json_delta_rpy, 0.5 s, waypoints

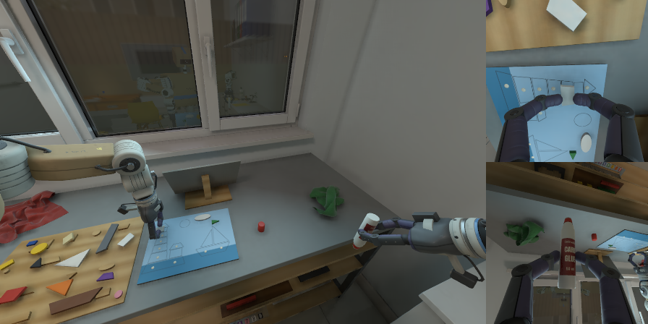R 440 -218 193, 50 48 -72, -68 73 1, 19, tips 0 -17 146, 0 18 146. L 398 401 35, 0 1 -100, 88 48 1, 14, tips 0 17 130, 0 -14 130. Base. Head 14 31. Camera 117 22 547, 83 21 -52, 25 -97 0

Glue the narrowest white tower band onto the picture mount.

{"right": {"position": {"x": 0.0, "y": 0.2, "z": 0.2}, "rotation": {"roll": 0.0, "pitch": -0.1, "yaw": 0.0}, "grip": 0.03, "thumb": {"thumb_x": 0.0, "thumb_y": 22.1, "thumb_z": -10.3}, "index": {"index_x": 0.0, "index_y": -29.4, "index_z": -14.2}}, "left": {"position": {"x": -0.4, "y": -2.8, "z": -10.7}, "rotation": {"roll": -0.4, "pitch": 0.1, "yaw": 0.0}, "grip": 0.00, "thumb": {"thumb_x": 0.0, "thumb_y": -3.3, "thumb_z": -1.6}, "index": {"index_x": 0.0, "index_y": 5.0, "index_z": -2.5}}, "base": {"forward": 0.0, "left": -0.1, "turn_left": 0.0}}
